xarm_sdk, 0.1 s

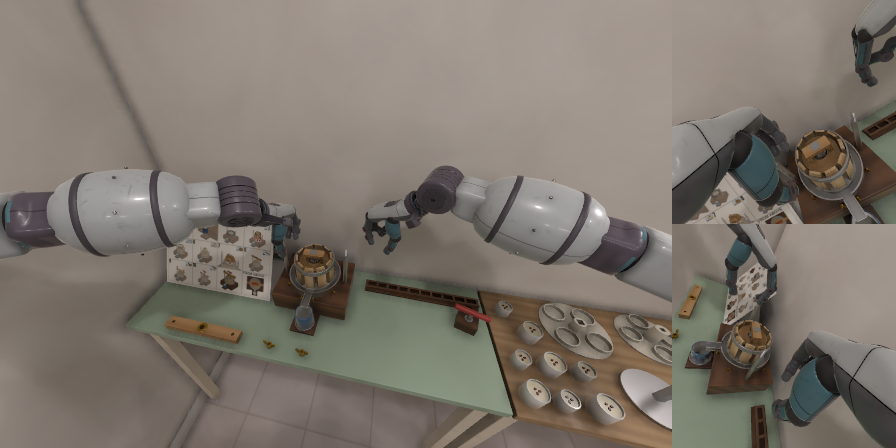R 685 -63 262, 0 1 -100, 62 78 0, 20, tips 22 30 153, 23 86 155, 9 54 92. L 654 206 270, 4 -2 -100, -99 11 -4, 54, tips 21 -21 153, 34 -95 155, 9 -95 154. Base. Head 6 38. Camera 154 9 746, 78 8 -62, 11 -99 0
right.set_servo_cartesian([685.0, -63.1, 261.9, 179.8, -0.3, 141.5])
right.set_gripper_position(140)
right.move_thumb(21.5, 30.2, 153.3)
right.move_index(22.8, 86.3, 154.9)
right.move_middle(8.8, 54.0, 92.5)
left.set_servo_cartesian([654.4, 205.9, 269.5, -177.5, -1.0, -96.1])
left.set_gripper_position(383)
left.move_thumb(21.2, -21.2, 153.5)
left.move_index(33.6, -95.2, 154.7)
left.move_middle(9.4, -95.3, 154.3)
base.move(0.0, 0.0, 0.0)
head.move(6.1, 38.2)

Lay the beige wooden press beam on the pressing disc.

right.set_servo_cartesian([685.8, -62.6, 262.8, 179.9, -0.2, 141.5])
right.set_gripper_position(142)
right.move_thumb(21.6, 29.6, 153.5)
right.move_index(22.3, 86.6, 154.9)
right.move_middle(8.8, 54.0, 91.9)
left.set_servo_cartesian([624.8, 257.6, 238.4, -178.0, -1.0, -96.1])
left.set_gripper_position(385)
left.move_thumb(21.3, -20.9, 153.5)
left.move_index(33.6, -95.3, 154.6)
left.move_middle(9.3, -95.1, 155.0)
base.move(0.0, -0.1, 0.0)
